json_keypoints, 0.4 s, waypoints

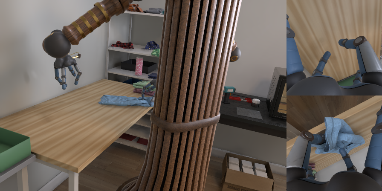R 436 -143 822, 28 49 -82, 41 72 57, 54, tips 0 -35 179, 143 0 160, 0 38 179, -146 0 157. L 472 425 974, -13 -22 -97, -48 -84 26, 44, tips 0 32 179, 146 0 157, 0 -31 179, -145 0 159. Base. Camera -981 888 1427, 78 -54 -32, -54 -83 9
{"right": {"points": [402.9, -201.9, 920.9, 421.1, -169.0, 801.2, 451.0, -116.2, 842.8], "thumb": [0.0, -35.2, 178.9], "index": [143.1, 0.0, 160.2], "middle": [-0.1, 38.0, 178.5], "ring": [-146.1, 0.0, 157.3]}, "left": {"points": [488.1, 451.4, 1089.8, 457.0, 397.9, 982.2, 487.5, 451.4, 965.7], "thumb": [0.0, 31.8, 179.0], "index": [146.3, 0.0, 157.4], "middle": [-0.1, -31.5, 178.8], "ring": [-144.8, 0.0, 158.7]}, "base": [0.0, 0.0, 0.000]}

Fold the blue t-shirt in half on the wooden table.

{"right": {"points": [403.7, -198.3, 920.5, 421.2, -167.3, 801.8, 447.2, -121.4, 833.6], "thumb": [0.0, -27.7, 178.9], "index": [146.3, 0.0, 157.2], "middle": [0.0, 31.8, 178.6], "ring": [-146.0, 0.0, 157.5]}, "left": {"points": [488.1, 451.5, 1089.5, 456.9, 397.8, 981.9, 487.6, 451.7, 965.3], "thumb": [0.0, 32.0, 179.1], "index": [145.5, 0.0, 157.2], "middle": [-0.1, -31.8, 179.2], "ring": [-146.4, 0.0, 157.9]}}
